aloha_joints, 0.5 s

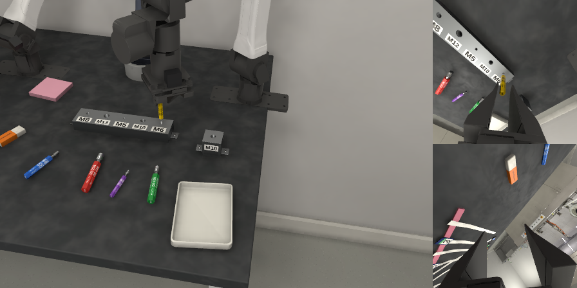R joints -17 -48 149 31 76 31, 292 -302 106, 75 3 -66, 43 74 53, 75. L joints 37 -2 113 68 91 71, 238 118 88, 2 1 -100, -56 83 0, 25. Camera 916 328 585, -74 -9 -66, -16 99 4
[0.646, -0.026, 1.978, 1.179, 1.591, 1.237, 0.33, -0.290, -0.834, 2.607, 0.541, 1.320, 0.547, 1.00]

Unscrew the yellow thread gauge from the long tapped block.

[0.760, 0.085, 1.869, 1.178, 1.592, 0.248, 0.33, -0.290, -0.834, 2.607, 0.541, 1.320, 0.547, 1.00]
